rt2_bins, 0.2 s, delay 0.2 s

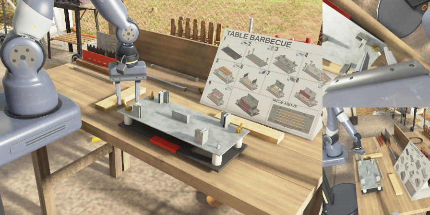R 296 -161 106, 0 1 -100, -77 63 0, 46. Base. Camera -414 -871 582, 69 56 -45, 63 -77 2

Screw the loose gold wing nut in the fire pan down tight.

0 128 128 118 127 129 114 148 128 128 128
